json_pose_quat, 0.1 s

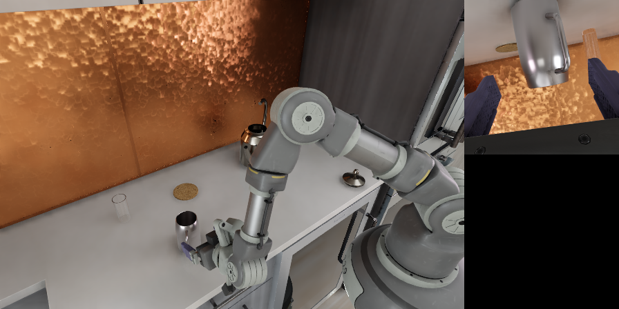R 566 -3 115, 63 -62 -47, 71 70 2, 94. Camera 400 489 751, 14 -82 -56, -99 -17 0
{"arm": {"position": [0.566, -0.003, 0.115], "rotation": [0.480, 0.335, 0.789, -0.188], "gripper": 0.094}}

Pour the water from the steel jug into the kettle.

{"arm": {"position": [0.570, 0.012, 0.094], "rotation": [0.497, 0.363, 0.751, -0.240]}}
